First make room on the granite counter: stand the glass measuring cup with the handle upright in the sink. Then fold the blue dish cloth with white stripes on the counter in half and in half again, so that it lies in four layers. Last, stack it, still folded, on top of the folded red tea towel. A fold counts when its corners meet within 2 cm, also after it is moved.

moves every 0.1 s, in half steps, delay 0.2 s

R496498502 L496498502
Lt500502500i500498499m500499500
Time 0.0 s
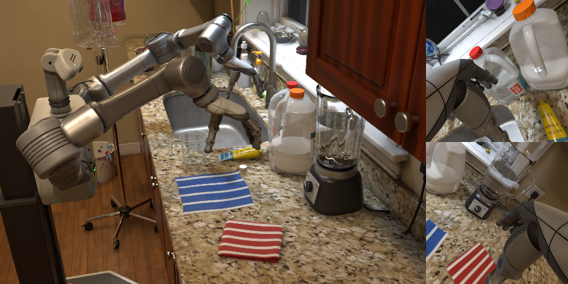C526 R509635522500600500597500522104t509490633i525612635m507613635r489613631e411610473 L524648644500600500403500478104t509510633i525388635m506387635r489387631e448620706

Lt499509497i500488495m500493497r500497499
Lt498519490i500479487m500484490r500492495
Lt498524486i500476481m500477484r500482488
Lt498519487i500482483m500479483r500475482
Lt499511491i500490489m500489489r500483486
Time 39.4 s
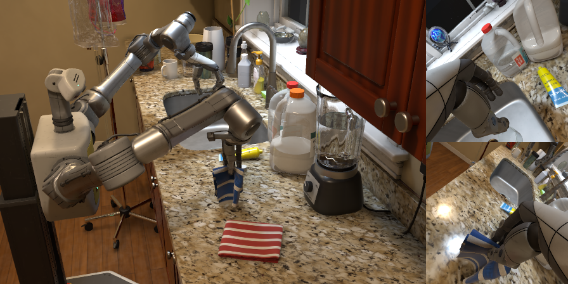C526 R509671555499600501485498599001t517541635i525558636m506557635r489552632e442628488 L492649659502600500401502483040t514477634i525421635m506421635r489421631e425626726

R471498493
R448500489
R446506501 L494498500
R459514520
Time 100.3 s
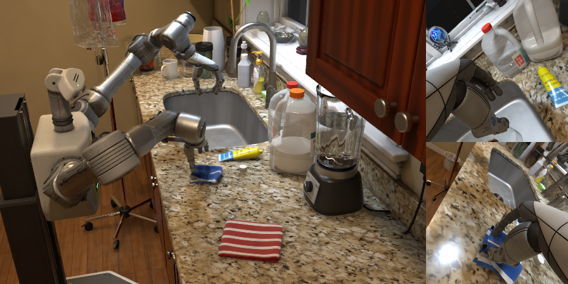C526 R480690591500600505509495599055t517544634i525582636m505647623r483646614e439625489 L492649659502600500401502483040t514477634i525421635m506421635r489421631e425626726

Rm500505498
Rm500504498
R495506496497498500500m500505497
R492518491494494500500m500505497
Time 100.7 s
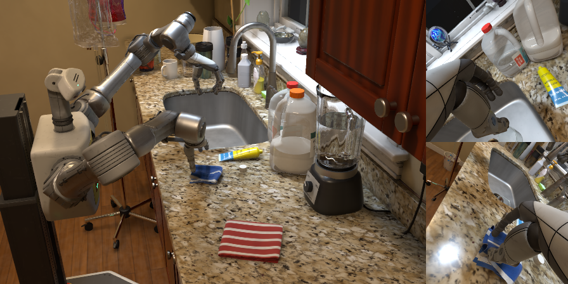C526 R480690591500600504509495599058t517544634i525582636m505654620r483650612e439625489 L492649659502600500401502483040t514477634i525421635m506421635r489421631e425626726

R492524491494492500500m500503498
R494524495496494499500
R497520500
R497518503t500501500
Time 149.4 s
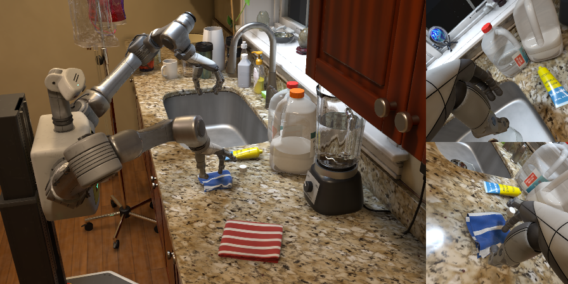C526 R492689575498600497556504583070t518545627i529655604m507607635r481656605e430623483 L492649659502600500401502483040t514477634i525421635m506421635r489421631e425626726

R501498514500488500500t495475507i496477518m500498500r506475519
R502500528500476500500t490441504i496473521m500495500r508458525
R502502537500470500500t492450503i497475518m500492500r506461519
R504500541500466500500t496474499i499485510m500490500r502476507
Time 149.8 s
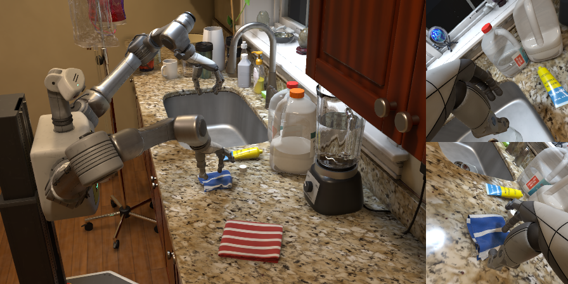C526 R492689578498600497549504587086t513518635i526636620m507605635r486632624e432622486 L492649659502600500401502483040t514477634i525421635m506421635r489421631e425626726

R506500542501466498500t500499500i500488508m500489500r501487502
R506500542501466498500t501506501i500489507m500489500r500491501
R504500541500464500500t501506500i500489505m500490500r500491500
R504500541500464500500t501505500i500489503m500490500r500491500
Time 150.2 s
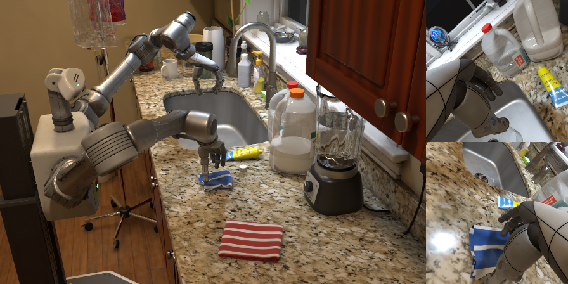C526 R494690587499600497525503597093t510496634i525618633m507591635r489605631e440621494 L492649659502600500401502483040t514477634i525421635m506421635r489421631e425626726

R504500541503464500500t501506500i500489501m500490500r500490500
R504500541503466500500t501508500i500490500m500495500r500490500
R504500535500470500500t502510500i500491500m500496500r500490500
R502500528500476500500t502511500i500491500r500490500
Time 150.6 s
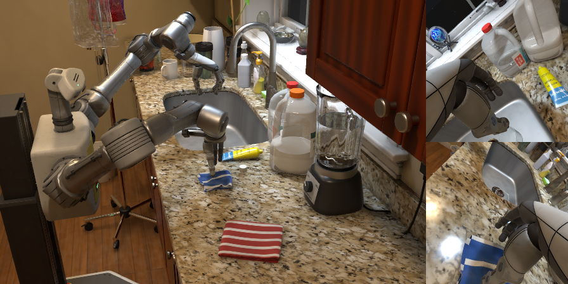C526 R495690596500600497497503600071t511504634i525602635m507580635r489592631e449623502 L492649659502600500401502483040t514477634i525421635m506421635r489421631e425626726

R500498516t502511500i500490500r500490500
Rt502511500i500490500r500495500
R498498499500500500500t502510500i500490500r500496500
Rt500503500i500489500
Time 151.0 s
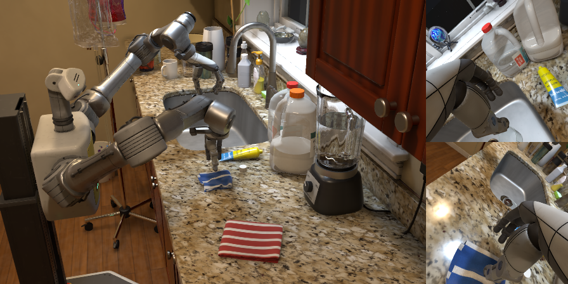C526 R495690600500600497487503599050t513518634i525590635m506578635r489580631e453624506 L492649659502600500401502483040t514477634i525421635m506421635r489421631e425626726

Rt500503500i500495500
Ri500495500
R497502500t500504500m500499500
R497516500t500500501i500499500m500501500
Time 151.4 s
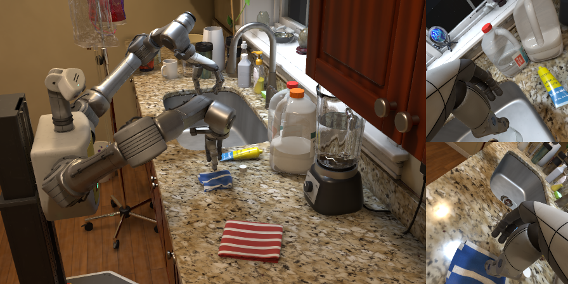C526 R496690600500600497486503599040t514523634i525580635m506578635r489578631e453624506 L492649659502600500401502483040t514477634i525421635m506421635r489421631e425626727

R497530500t500499500i500499500m500501500
R498538499t500499500
R497536500
R497522500
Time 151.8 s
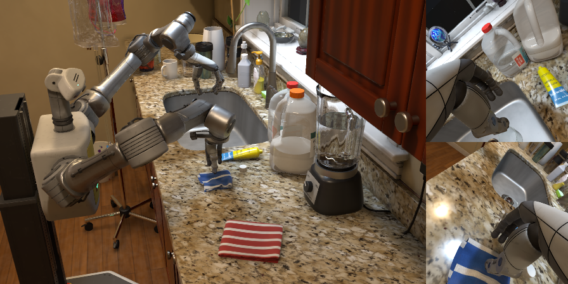C526 R496696599500600497487503599039t514523634i525578635m507578635r489578631e454625506 L492649659502600500401502483040t514477634i525421635m506421635r489421631e425626726

hold
hold
hold
hold
R497498497t500502500i500498500m500498500r500498500
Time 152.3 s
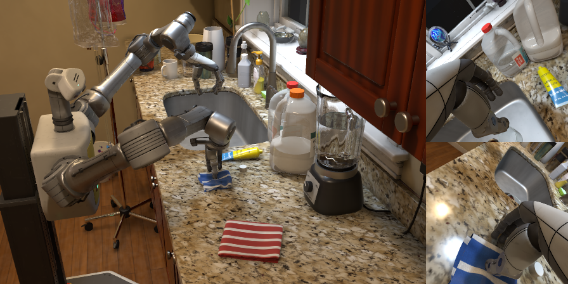C526 R495699599500600497486503599039t514523634i525578635m507578635r489578631e455626507 L492649659502600500401502483040t514477634i525421635m506421635r489421631e425626726

R498498496t501505500i500495500m500495500r500495500
R500498494t501505500i500495500m500495500r500495500
R500500494t501505500i500495500m500495500r500495500
R498500493t501504500i500495500m500495500r500495500
R498498493t501504500i500495500m500495500r500495500
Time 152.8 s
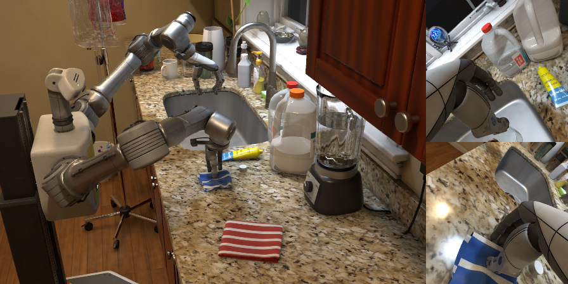C526 R496699598500600497486503599028t515528634i525572635m506573635r489573631e454626506 L492649659502600500401502483040t514477634i525421635m506421635r489421631e425626726

R498498493t501504500i500495500m500495500r500495500
Rt501504500i500495500m500495500r500495500
R500500494t501504500i500494500m500495500r500495500
R500500494t501504500i500494500m500495500r500495500
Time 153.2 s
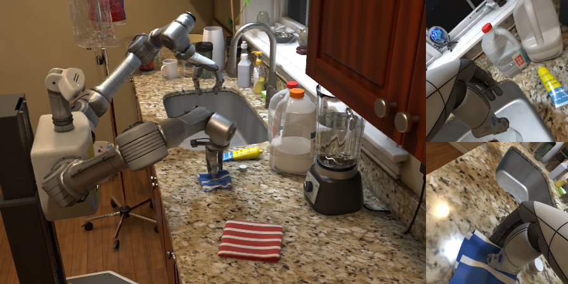C526 R496699597500600497486503599016t516533634i525566636m506566635r489566631e454626505 L492649659502600500401502483040t514477634i525421635m506421635r489421631e425626726

R498498493t501504500i500494500m500495500r500495500
R498498493t501504500i500494500m500494500r500495500
Rt501505500i500493500m500494500r500495500
R498500496t501505500i500493499m500494500r500494500
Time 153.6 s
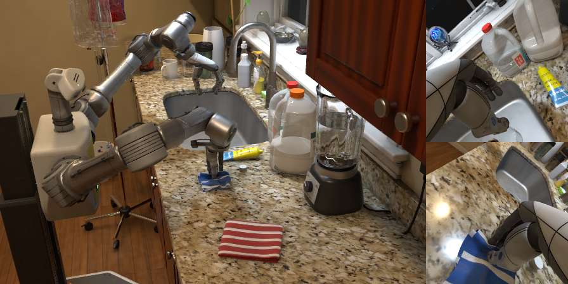C526 R496699596500600497487503599006t516538634i525559636m506560636r489560632e453627504 L492649659502600500401502483040t514477634i525421635m506421635r489421631e425626726

R498500496t501506500i500493498m500494499r500494500
R497496497t501506499m500494499r500495500
R498470499t501504499i499497499m500498499
R498440499t502519493i496490496m499494496
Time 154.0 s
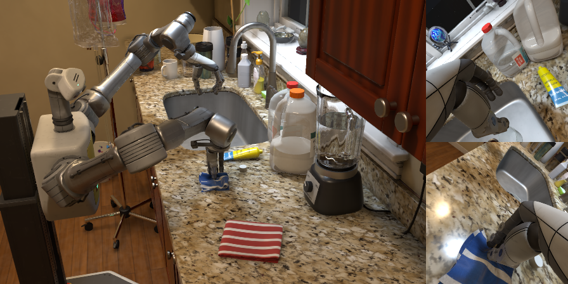C526 R496698595500600497486503599000t517539635i526554636m507555636r489553632e453627503 L492649659502600500401502483040t514477634i525421635m506421635r489421631e425626726

R497422500t504533486i494482492m499490494
R498418496t506541478i493476488m499487492
R503416481t506541478m499487493
R508416467t505540479
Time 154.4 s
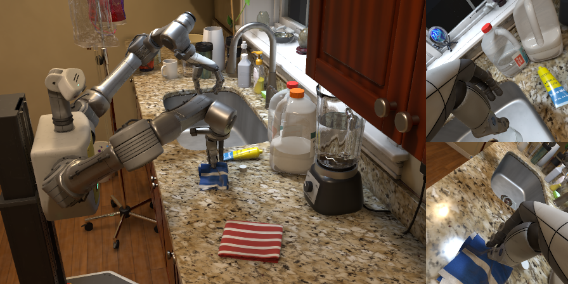C526 R496684594500600497486503599000t517541635i526554636m507555636r489552632e450623503 L492649659502600500401502483040t514477634i525421635m506421635r489421631e425626726

R511428457t505540479
R511446457t505540479m499486493
R505470473t505540479
Rt505540479
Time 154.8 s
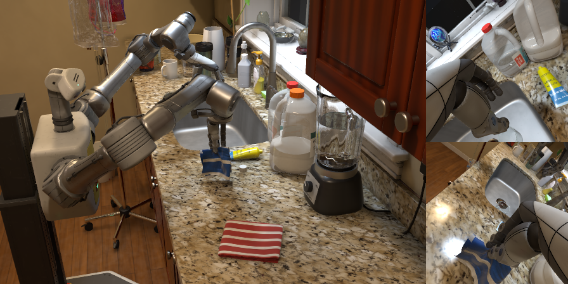C526 R499668586500600498487502599000t517542635i526554636m505554636r489552632e446622499 L492649659502600500401502483040t514477634i525421635m506421635r489421631e425626726

Rt505540479m503490494
Rt505540479
Rt505540479
Rt505539479
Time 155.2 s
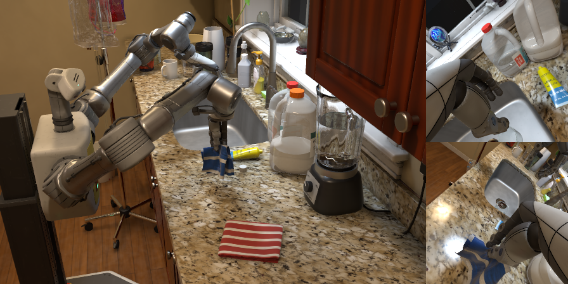C526 R499667585500600497487503599000t517542635i526554636m503552635r489550631e446622499 L492649659502600500401502483040t514477634i525421635m506421635r489421631e425626726

Rt505539479
Rt505539479
Rt505539479
Rt505539479
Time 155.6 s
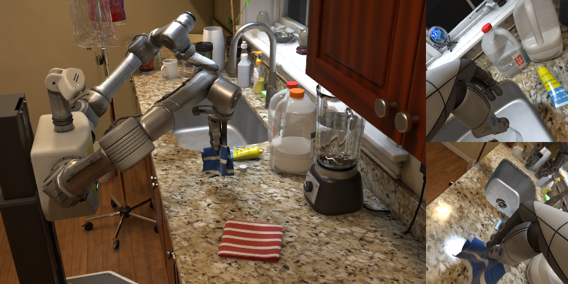C526 R499667585500600497487503599000t517542635i526554636m504552635r489551631e446622499 L492649659502600500401502483040t514477634i525421635m506421635r489421631e425626726

Rt505539479
Rt505539479
Rt505539479
Rt505539479
